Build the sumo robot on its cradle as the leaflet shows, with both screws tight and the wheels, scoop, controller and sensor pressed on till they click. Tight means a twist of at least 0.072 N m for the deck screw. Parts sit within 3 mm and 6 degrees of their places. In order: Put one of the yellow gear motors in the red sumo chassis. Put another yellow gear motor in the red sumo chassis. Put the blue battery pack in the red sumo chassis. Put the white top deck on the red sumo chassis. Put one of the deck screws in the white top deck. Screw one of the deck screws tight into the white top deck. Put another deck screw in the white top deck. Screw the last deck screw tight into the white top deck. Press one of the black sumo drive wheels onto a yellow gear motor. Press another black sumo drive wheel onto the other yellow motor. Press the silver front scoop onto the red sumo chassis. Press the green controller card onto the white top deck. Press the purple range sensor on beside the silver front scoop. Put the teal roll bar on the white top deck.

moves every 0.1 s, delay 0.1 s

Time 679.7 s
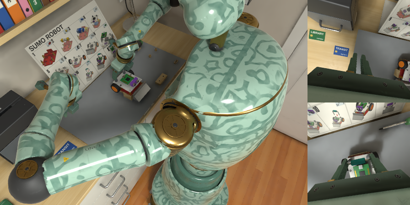C554 R464702441472594518555500583065e525629482 L423683374471594518554500584013e443621292

R500501500500500500514
R500500500501500500509
hold
R500497500
R501489500
R501481500
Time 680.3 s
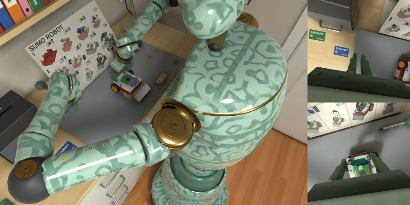C554 R463702441472594519555500583074e525629482 L422683374471594518554500584013e443621292

R500478500
R501478502
R508479511
R515482521
R520491530
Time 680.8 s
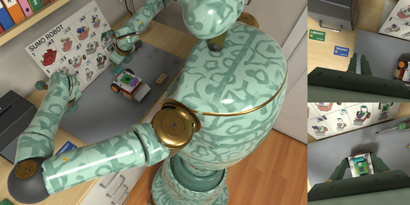C554 R465691443472594519555500583074e528622484 L422683374471594518554500584013e443621292

R524502535500499500500
R525510536
R524516534500500500500
R522522532
R520526529
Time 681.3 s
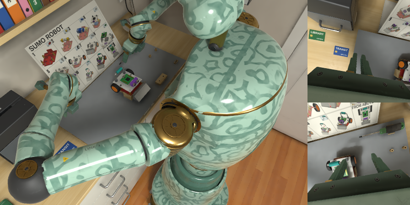C554 R477692461472594518555500584074e546623496 L423683374471594518554500584013e443621292

R516525523
R512521516e514508505
R507512508
R502504502501500501500
hold
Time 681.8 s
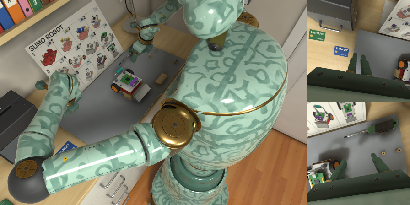C554 R485704472472594518555500584074e556628500 L423683374471594518554500584013e444621292

R500499500500500500500
hold
hold
hold
hold
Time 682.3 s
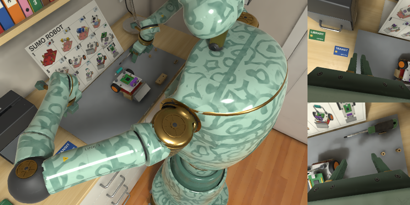C554 R484704472471594519554500584074e556628501 L423683374471594518554500584013e443621292

hold
hold
hold
hold
hold
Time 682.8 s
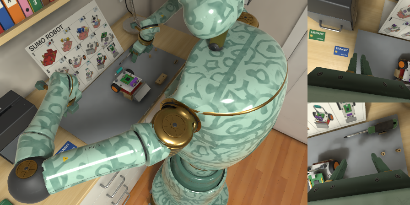C554 R484704472471594519554500584074e556628501 L423683374471594518554500584013e443621292

done
